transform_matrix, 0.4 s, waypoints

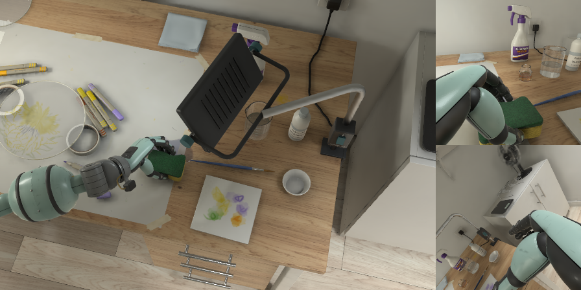R 537 -99 302, 22 91 -36, 95 -29 -15, 96, tips 15 -12 123, 21 106 124, 4 106 125, -13 107 122. L 567 417 41, 52 -32 -79, -70 -69 -18, 49, tips 16 -11 125, 21 -75 125, 4 -75 125, -13 -72 122. Camera 365 -88 1320, 24 34 -91, 84 -54 2
right matrix: 0.235 0.947 0.218 0.537 0.308 -0.286 0.907 -0.099 0.922 -0.146 -0.359 0.302; gripper: 0.096; thumb: 0.015 -0.012 0.123; index: 0.021 0.106 0.124; middle: 0.004 0.106 0.125; ring: -0.013 0.107 0.122
left matrix: 0.488 -0.701 0.519 0.567 -0.652 -0.689 -0.317 0.417 0.580 -0.184 -0.793 0.041; gripper: 0.049; thumb: 0.016 -0.011 0.125; index: 0.021 -0.075 0.125; middle: 0.004 -0.075 0.125; ring: -0.013 -0.072 0.122

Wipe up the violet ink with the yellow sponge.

right matrix: 0.234 0.947 0.219 0.537 0.308 -0.286 0.907 -0.099 0.922 -0.145 -0.359 0.301
left matrix: 0.483 -0.706 0.518 0.574 -0.655 -0.684 -0.322 0.424 0.581 -0.184 -0.793 0.028; gripper: 0.034; thumb: 0.016 -0.018 0.124; index: 0.021 -0.073 0.124; middle: 0.004 -0.074 0.125; ring: -0.013 -0.069 0.121
